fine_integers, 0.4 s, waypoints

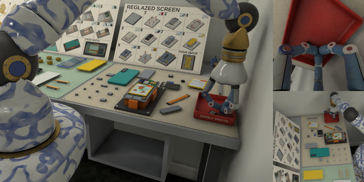R 443 -355 20, 0 -1 -100, 16 -99 1, 5, tips 0 -11 133, 9 5 133, -9 5 133. Base. Camera -152 -419 324, 78 46 -42, 52 -85 3
44254,-35529,2005,31209,2569,-62,473,0,-1062,13291,914,485,13285,-882,498,13262,0,0,0

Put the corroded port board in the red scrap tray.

44243,-35605,1028,31394,2635,-87,0,0,-712,13073,414,207,12923,-384,226,12930,2,-5,-1
